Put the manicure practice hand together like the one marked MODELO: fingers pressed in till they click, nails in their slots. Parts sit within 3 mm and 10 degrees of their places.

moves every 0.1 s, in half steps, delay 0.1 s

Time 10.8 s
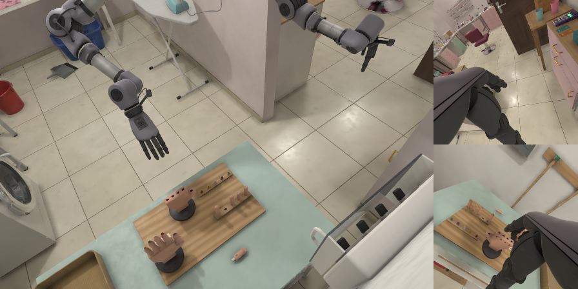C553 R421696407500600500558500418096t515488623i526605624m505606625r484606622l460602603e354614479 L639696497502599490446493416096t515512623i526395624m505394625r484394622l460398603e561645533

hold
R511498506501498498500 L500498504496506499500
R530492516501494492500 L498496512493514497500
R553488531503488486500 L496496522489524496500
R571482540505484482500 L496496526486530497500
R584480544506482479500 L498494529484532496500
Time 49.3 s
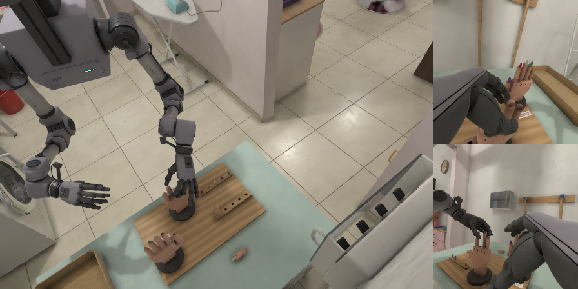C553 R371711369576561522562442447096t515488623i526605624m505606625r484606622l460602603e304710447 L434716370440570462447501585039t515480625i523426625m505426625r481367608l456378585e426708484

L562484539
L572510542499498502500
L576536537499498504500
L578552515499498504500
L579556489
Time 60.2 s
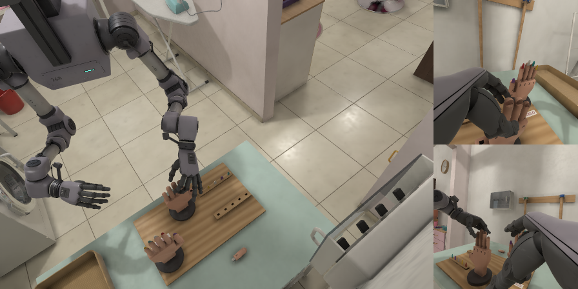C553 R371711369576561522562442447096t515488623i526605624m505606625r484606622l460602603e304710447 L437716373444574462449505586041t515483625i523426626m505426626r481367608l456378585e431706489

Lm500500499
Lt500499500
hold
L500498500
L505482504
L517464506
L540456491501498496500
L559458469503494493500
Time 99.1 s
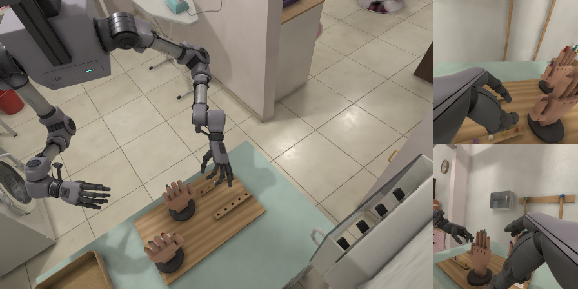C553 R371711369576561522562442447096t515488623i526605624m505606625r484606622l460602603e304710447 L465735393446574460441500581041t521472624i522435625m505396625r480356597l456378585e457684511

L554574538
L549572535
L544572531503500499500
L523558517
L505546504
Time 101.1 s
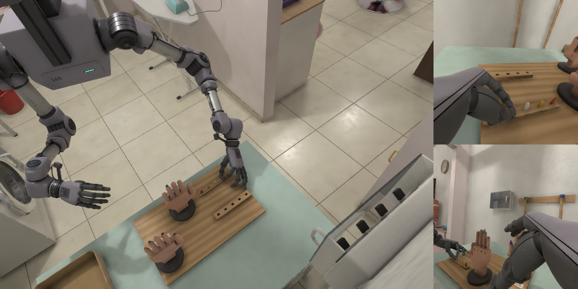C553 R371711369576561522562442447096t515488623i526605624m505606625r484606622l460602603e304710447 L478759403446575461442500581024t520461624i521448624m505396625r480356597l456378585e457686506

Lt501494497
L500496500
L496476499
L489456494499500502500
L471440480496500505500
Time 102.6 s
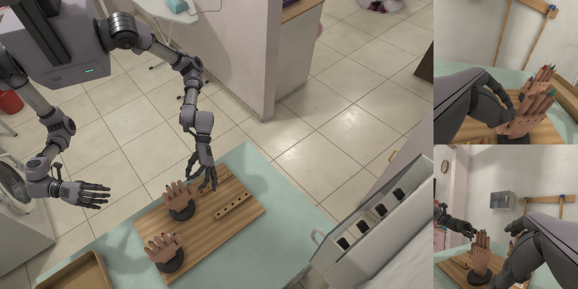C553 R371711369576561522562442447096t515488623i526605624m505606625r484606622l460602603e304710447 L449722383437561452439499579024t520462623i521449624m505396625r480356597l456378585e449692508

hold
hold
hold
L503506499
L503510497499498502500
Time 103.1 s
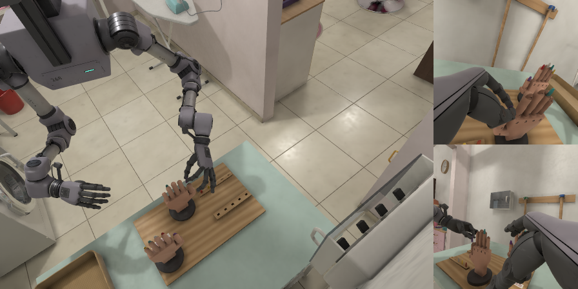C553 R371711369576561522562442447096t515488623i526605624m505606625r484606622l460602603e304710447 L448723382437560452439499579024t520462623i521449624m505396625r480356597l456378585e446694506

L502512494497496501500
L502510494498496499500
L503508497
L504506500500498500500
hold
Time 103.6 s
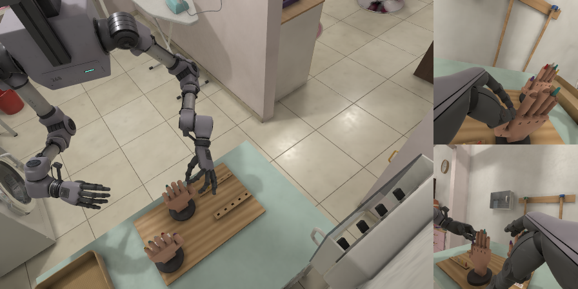C553 R371711369576561522562442447096t515488623i526605624m505606625r484606622l460602603e304710447 L449725381438560449437500578024t520462623i521449624m505396625r480356597l456378585e444696505

L501502503
L501502503
L502504501501500498500
L498504499505500493500
L496502499506500489500
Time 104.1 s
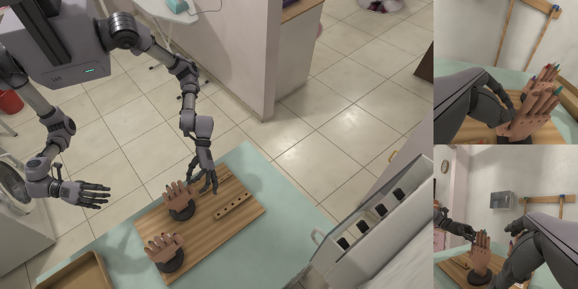C553 R371711369576561522562442447096t515488623i526605624m505606625r484606622l460602603e304710447 L450726382438560449437500577024t520462623i521449624m505396625r480356597l456378585e444696505

L496500499505500493500
hold
hold
L497502497506500489500
L495504496511500483500
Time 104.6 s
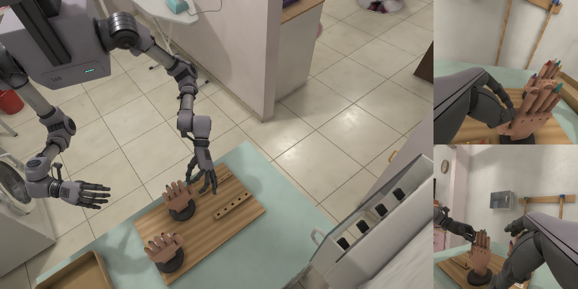C553 R371711369576561522562442447096t515488623i526605624m505606625r484606622l460602603e304710447 L449727382441565452437501577024t520462623i521449624m505396625r480356597l456378585e442697504

L495504496509500488500
hold
Lt501495500i500499500
Lt501489498i500498500
Lt501500500i501493501
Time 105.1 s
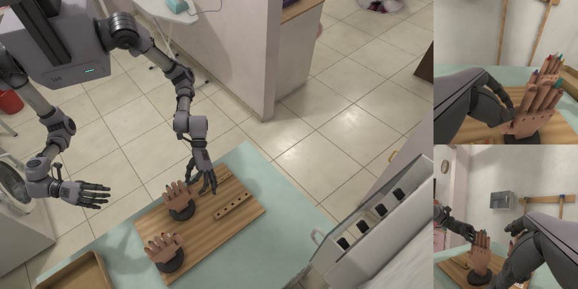C553 R371711369576561522562442447096t515488623i526605624m505606625r484606622l460602603e304710447 L448727381446571455437501577025t520461624i521447624m505396625r480356597l456378585e438700502

Lt502507497
Lt503505496i501494500
Lt502506496i501494500
Lt499507501i501494500
Lt497506504i500496501
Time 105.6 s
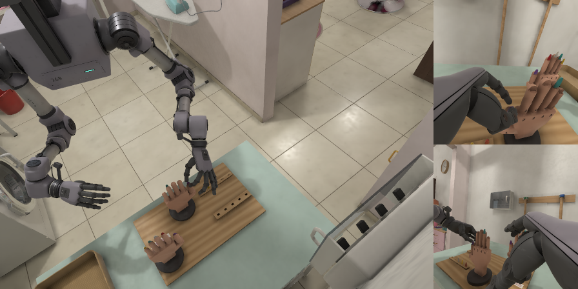C553 R371711369576561522562442447096t515488623i526605624m505606625r484606622l460602603e304710447 L449728381446571455437501577034t523466620i522438624m505396625r480356597l456378585e438700502

hold
hold
hold
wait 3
L507480505
L517468513
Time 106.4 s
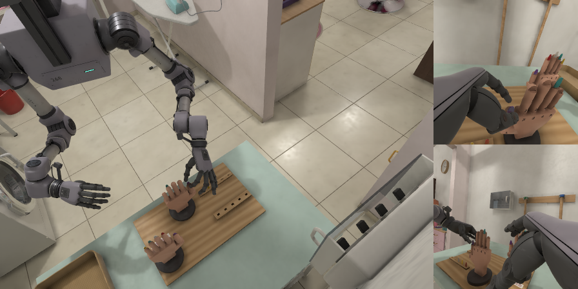C553 R371711369576561522562442447096t515488623i526605624m505606625r484606622l460602603e304710447 L449728381446571455437501577041t520472624i522435625m505396625r480356597l456378585e438700502

L534496524503502499500
L545538534503504499500
L550564538503506499500
L552576539
L552582537503504499500
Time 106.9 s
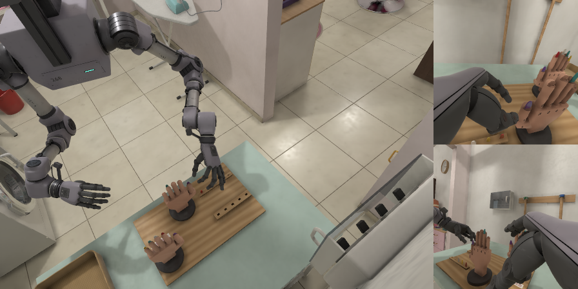C553 R371711369576561522562442447096t515488623i526605624m505606625r484606622l460602603e304710447 L457731388446572458439501579041t520472624i522435625m505396625r480356597l456378585e450691508

L550582536503506497500
L546576532
L541572528503504499500
L523560517
L505548504
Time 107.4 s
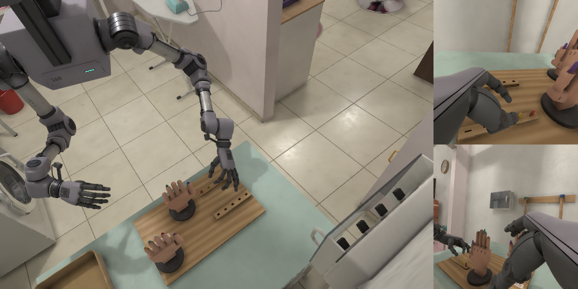C553 R371711369576561522562442447096t515488623i526605624m505606625r484606622l460602603e304710447 L470752397445574461442500582041t520472624i522435625m505396625r480356597l456378585e453689507

L496528499
L496510499
hold
hold
Lt500494500i499506500
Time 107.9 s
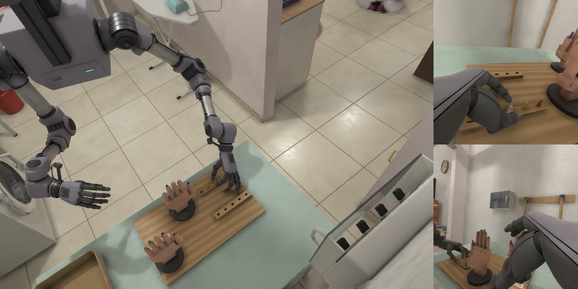C553 R371711369576561522562442447096t515488623i526605624m505606625r484606622l460602603e304710447 L471759397445574462443499582041t520472624i522435625m505396625r480356597l456378585e451692504

Lt500488500
Li499506500
Li499507499
Li499507499
hold
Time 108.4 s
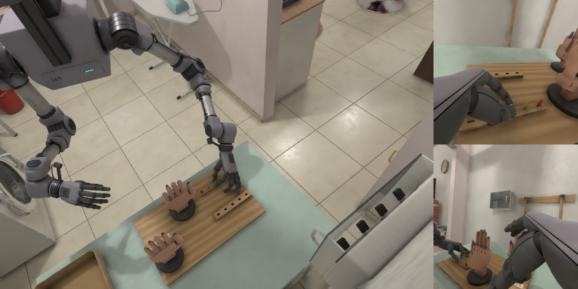C553 R371711369576561522562442447096t515488623i526605624m505606625r484606622l460602603e304710447 L471759397445574462443499582026t520460624i521443625m505396625r480356597l456378585e451692504

Lt500498499i500505498
Lt500495498i500505497
Lt500496498
Li500505497
Lt501496498i499506498
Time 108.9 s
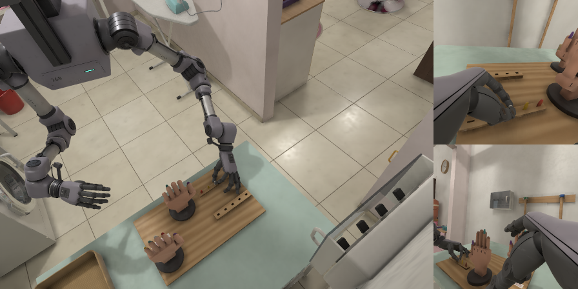C553 R371711369576561522562442447096t515488623i526605624m505606625r484606622l460602603e304710447 L471759397445574462443499582024t520461624i521447624m505396625r480356597l456378585e451692504

Lt501494497i499507498
L500496500
L498478499
L495458496
L483438487497500501500
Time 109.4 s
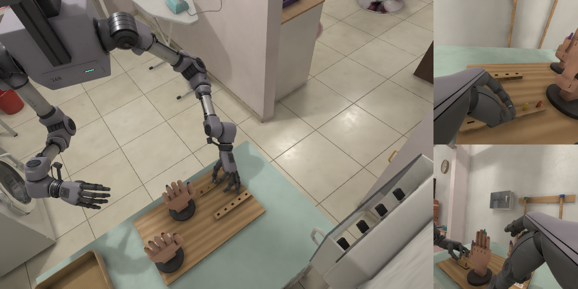C553 R371711369576561522562442447096t515488623i526605624m505606625r484606622l460602603e304710447 L470757397445574462443499582024t520461623i521448624m505396625r480356597l456378585e452691505

L469424480496500505500
L459416474495500507500
L457414473497500507500
L457412471495498507500
L457412471495498507500
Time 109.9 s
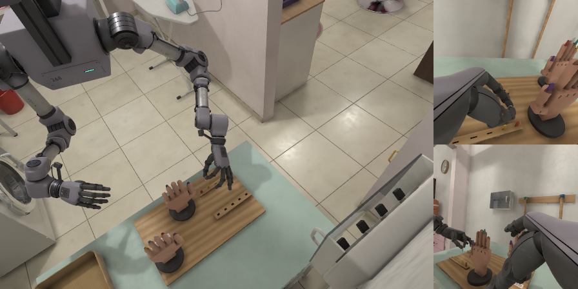C553 R371711369576561522562442447096t515488623i526605624m505606625r484606622l460602603e304710447 L462737392442571460442499582024t520461623i521448624m505396625r480356597l456378585e455686509

L457416473495500507500
L456414470495500507500
L452420469495500507500
L447426465495500509500
L440436460494500511500
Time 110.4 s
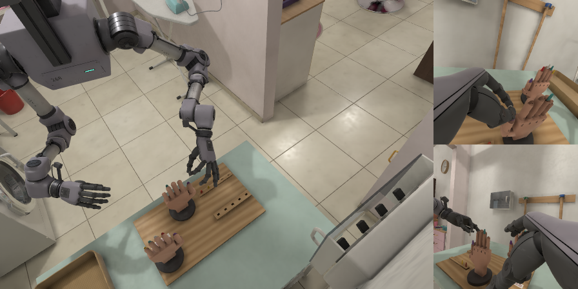C553 R371711369576561522562442447096t515488623i526605624m505606625r484606622l460602603e304710447 L450714384439566456442499581024t520461623i521448624m505396625r480356597l456378585e456686507

L440452460494500511500
L454478468495500507500
L474504477497500503500
L491510490
L499506497499500502500
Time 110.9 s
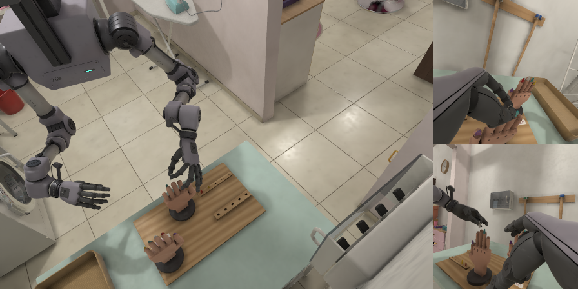C553 R371711369576561522562442447096t515488623i526605624m505606625r484606622l460602603e304710447 L438704375435560453441499581024t520461623i521448624m505396625r480356597l456378585e442700496

hold
L500500500
hold
L501504498501500498500
L502508494500498496500
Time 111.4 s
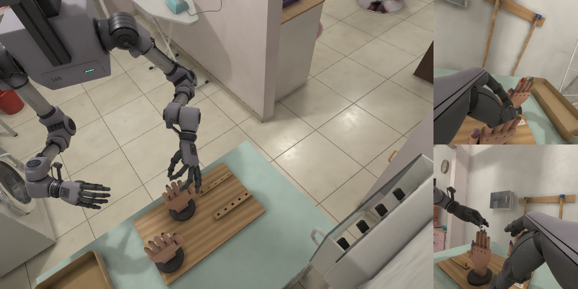C553 R371711369576561522562442447096t515488623i526605624m505606625r484606622l460602603e304710447 L437705375434559453441499581024t520461623i521448624m505396625r480356597l456378585e441700496

L503510493500498496500
L502510494500498496500
L503508497
L503506499
L504504501
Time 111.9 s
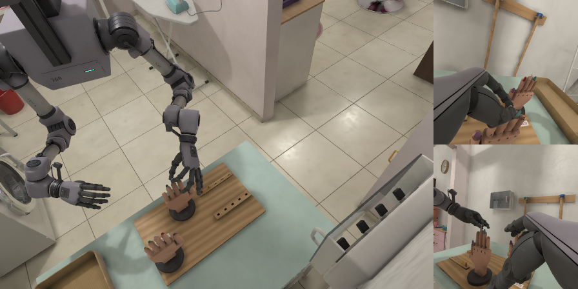C553 R371711369576561522562442447096t515488623i526605624m505606625r484606622l460602603e304710447 L438707374437561452440501580024t520461623i521448624m505396625r480356597l456378585e438702494

hold
L503502503
L502502501501500498500
L498504499503500493500
L496504499506500489500
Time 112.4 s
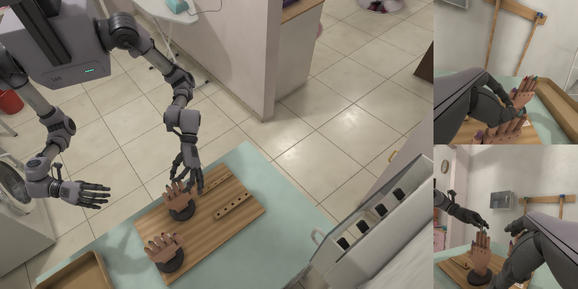C553 R371711369576561522562442447096t515488623i526605624m505606625r484606622l460602603e304710447 L439708374438562453440501580024t520461623i521448624m505396625r480356597l456378585e438702495

L496502499
hold
hold
L500500500
L498500499503500499500
